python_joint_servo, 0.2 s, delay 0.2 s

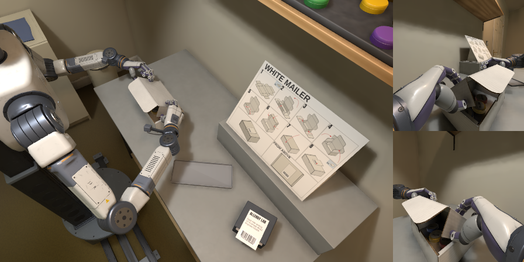R joints 8 45 -30 103 122 -26 -45, 494 -114 118, 10 80 -59, 78 30 55, 46, tips 15 16 124, 24 77 125, 6 78 125, -10 40 66, -21 39 59. L joints 8 32 -20 99 104 -43 -36, 503 90 119, 2 -80 -60, -75 38 -54, 46, tips 15 -16 124, 24 -77 125, 7 -77 125, -10 -40 66, -21 -39 59. Torso joints 745. Base. Camera 192 -782 997, 33 46 -82, 82 -57 0
right.servo_j([0.133, 0.788, -0.521, 1.804, 2.121, -0.450, -0.779])
right.gripper.move(0.046)
right.move_thumb(0.015, 0.016, 0.124)
right.move_index(0.024, 0.077, 0.125)
right.move_middle(0.006, 0.078, 0.125)
right.move_ring(-0.010, 0.040, 0.066)
right.move_little(-0.021, 0.039, 0.059)
left.servo_j([0.139, 0.557, -0.341, 1.728, 1.819, -0.744, -0.624])
left.gripper.move(0.046)
left.move_thumb(0.015, -0.016, 0.124)
left.move_index(0.024, -0.077, 0.125)
left.move_middle(0.007, -0.077, 0.125)
left.move_ring(-0.010, -0.040, 0.066)
left.move_little(-0.021, -0.039, 0.059)
torso.move(0.745)
base.move(0.000, 0.000, 0.000)

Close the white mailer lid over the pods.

right.servo_j([0.133, 0.788, -0.523, 1.803, 2.119, -0.448, -0.778])
right.gripper.move(0.026)
right.move_thumb(0.016, 0.029, 0.123)
right.move_index(0.023, 0.071, 0.125)
right.move_middle(0.007, 0.071, 0.124)
right.move_ring(-0.010, 0.040, 0.063)
right.move_little(-0.021, 0.039, 0.056)
left.servo_j([0.138, 0.555, -0.343, 1.725, 1.817, -0.743, -0.624])
left.gripper.move(0.044)
left.move_thumb(0.016, -0.016, 0.125)
left.move_index(0.024, -0.076, 0.125)
left.move_middle(0.007, -0.076, 0.125)
